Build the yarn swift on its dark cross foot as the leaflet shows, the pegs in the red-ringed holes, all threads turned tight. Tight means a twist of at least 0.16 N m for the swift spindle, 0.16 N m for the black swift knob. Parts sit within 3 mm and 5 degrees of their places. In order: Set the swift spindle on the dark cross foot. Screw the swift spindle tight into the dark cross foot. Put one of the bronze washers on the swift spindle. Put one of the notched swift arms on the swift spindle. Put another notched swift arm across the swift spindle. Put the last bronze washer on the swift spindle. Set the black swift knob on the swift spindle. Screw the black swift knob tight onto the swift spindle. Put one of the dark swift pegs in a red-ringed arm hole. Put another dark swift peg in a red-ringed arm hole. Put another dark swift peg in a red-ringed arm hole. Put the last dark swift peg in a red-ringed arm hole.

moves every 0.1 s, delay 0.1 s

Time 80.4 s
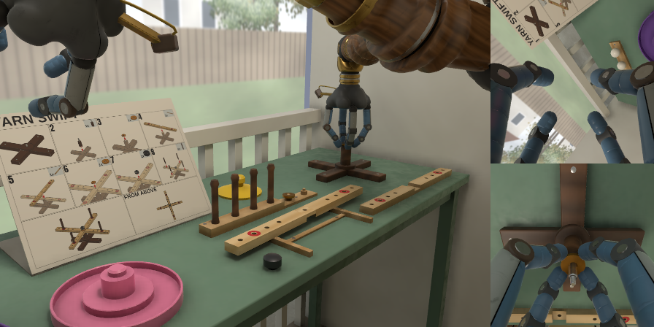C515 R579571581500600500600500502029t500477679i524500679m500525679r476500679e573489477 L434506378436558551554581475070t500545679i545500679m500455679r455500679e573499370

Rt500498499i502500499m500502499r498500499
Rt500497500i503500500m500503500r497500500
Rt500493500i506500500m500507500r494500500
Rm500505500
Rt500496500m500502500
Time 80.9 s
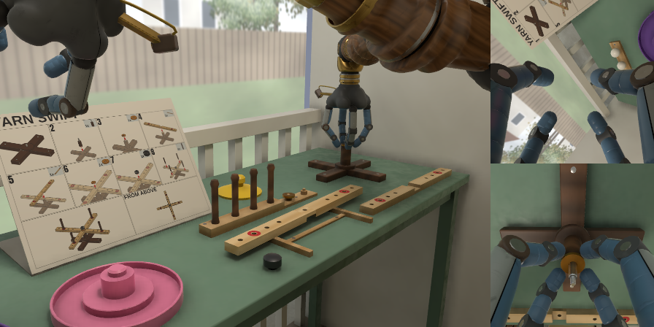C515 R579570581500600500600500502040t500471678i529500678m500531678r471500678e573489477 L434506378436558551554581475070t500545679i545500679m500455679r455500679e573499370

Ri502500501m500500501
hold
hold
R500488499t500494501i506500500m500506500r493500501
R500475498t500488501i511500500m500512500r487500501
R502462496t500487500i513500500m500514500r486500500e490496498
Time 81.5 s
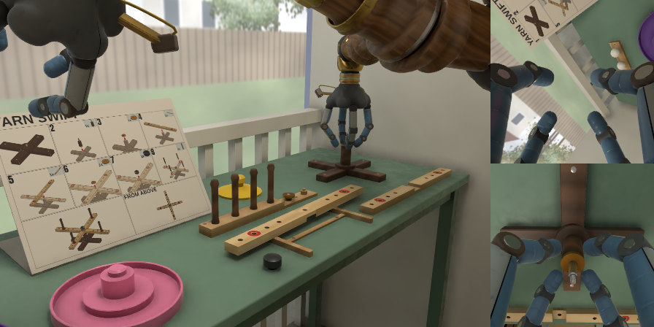C515 R579567581500600500600500502050t500465679i535500679m500534679r466500679e572488477 L434506378436558551554581475070t500545679i545500679m500455679r455500679e573499370

R506458492
R515474478
R527495464499501500500
R532507459
R532511459
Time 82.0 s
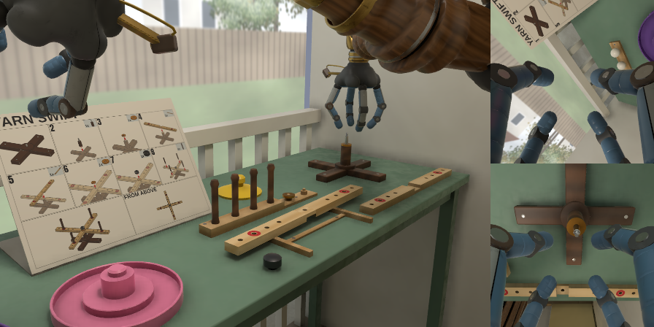C515 R587555570500600501600500501073t500454679i546500679m500546679r454500679e577495464 L434506378436558551554581475070t500545679i545500679m500455679r455500679e573500370

R528511463
R523509469e521511475
R521508472499501500500e502503479
R522509470e484496479
R524510467e470490480
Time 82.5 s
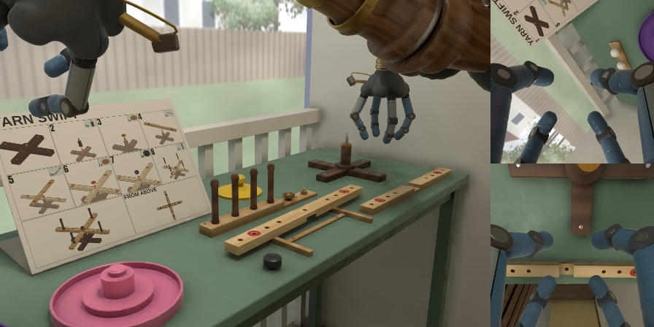C515 R600560553500600502600500501073t500454679i546500679m500547679r454500679e584500448 L434506378436558551554581475070t500545679i545500679m500455679r455500679e573500370

R526512464e468488482
R527515463498501499500
R524518468
R515520480
R507518491
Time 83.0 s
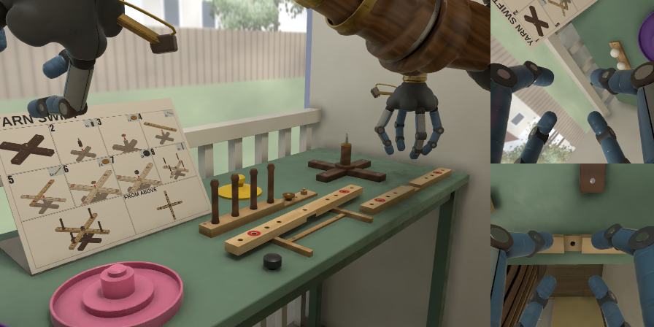C515 R612568536500600501600500500073t500454679i546500679m500547679r454500679e573495439 L434506378436558551554581475070t500545679i545500679m500455679r455500679e573499370

R503510498
hold
hold
hold
R503511498
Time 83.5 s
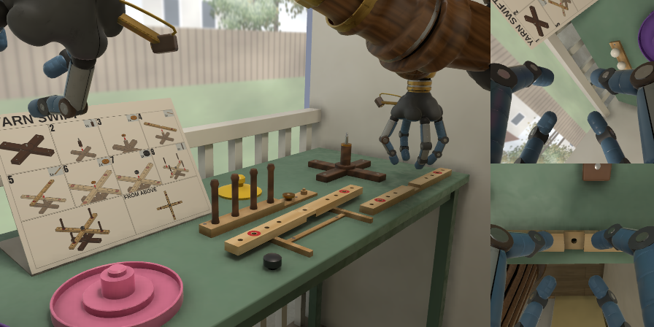C515 R613572535500600500600500500073t500454679i546500679m500547679r454500679e574496439 L434506378436558551554581475070t500545679i545500679m500455679r455500679e573499370

R505524499500501501500e506503502
R504532499e508504503
R502533499e507503502
R500529499e505502502
R500521499e504502502
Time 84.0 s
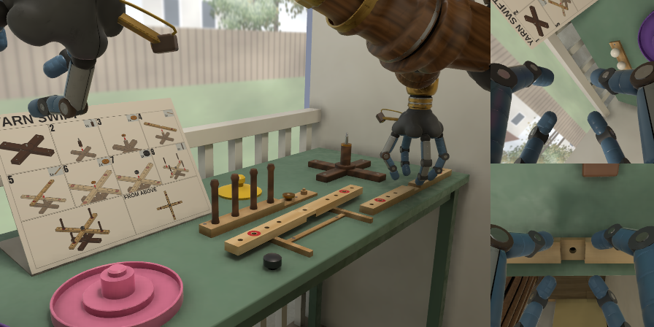C515 R615587535499600499600501499073t500454679i546500679m500547679r454500679e577497440 L434506378436558551554581475070t500545679i545500679m500455679r455500679e573499370

R500510499
R500502499
hold
hold
Rt500503500i497500500m500497500r502500500
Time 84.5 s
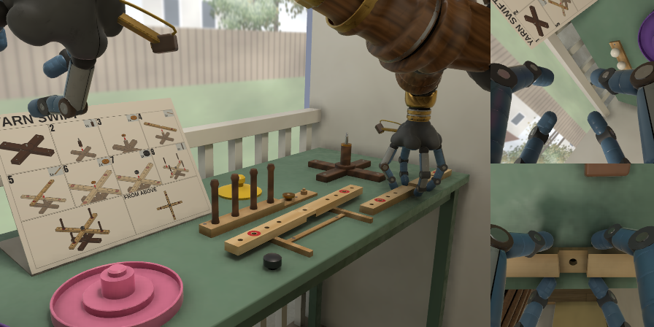C515 R614591535499600500600501499073t500454679i546500679m500546679r454500679e578498440 L434506378436558551554581475070t500545679i545500679m500455679r455500679e573500370

Rt500505500i495500500m500495500r504500500
Ri495500500m500495500r504500500
Rt500505500i494500500m500495500r504500500
Rt500505500i494500500m500495500r504500500
Rt500505500i494500500m500495500r504500500
Rt500505500i498500500m500494500r504500500
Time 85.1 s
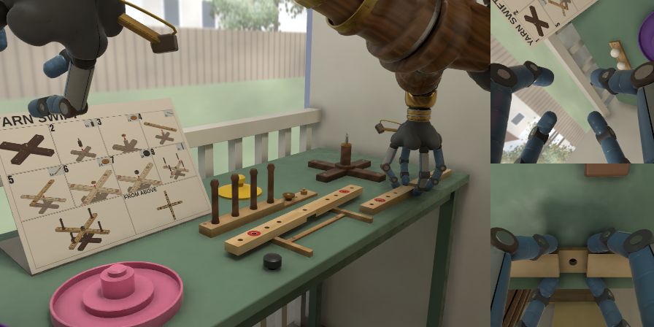C515 R614591535499600500600501499057t500462679i538500679m500539679r460500679e578497440 L434506378436558551554581475070t500545679i545500679m500455679r455500679e573500370

R501500499t500499500m500499500r504500501
Ri500500499r505500500
Rt500504499i494500498m500495498r503500499
Rt500509497i489501496m500490496r506499496
Rt500510497i487501496m500488496r508499496
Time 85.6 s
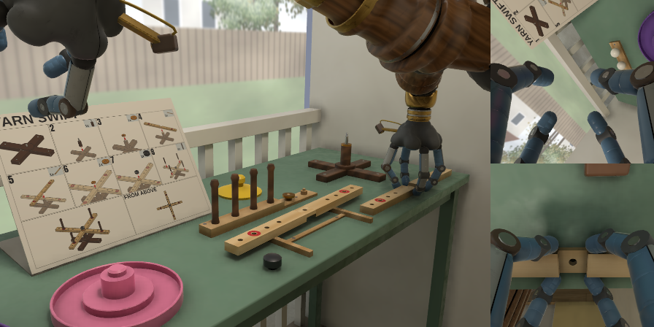C515 R614591535499600500600501499052t500464679i535499679m499536679r463501679e578498440 L434506378436558551554581475070t500545679i545500679m500455679r455500679e573500370

R500497499m502489496
R500488499i491502497r509498497
R501477499i492503497r509497497
R501463499e495498498
R500454500e495498498
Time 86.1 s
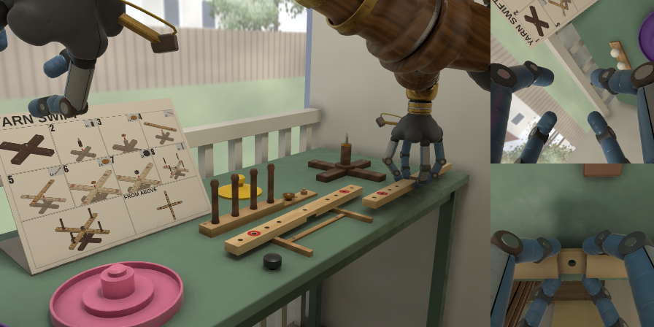C515 R615582535499600500600501499049t500466678i533498678m498535678r463502678e575497439 L434506378436558551554581475070t500545679i545500679m500455679r455500679e573500370

R499449500m504490496r509496496e496498500
R498448501e498499502
R495450506i492505496r509495496e502501508
R490453513e506503514
R483461523
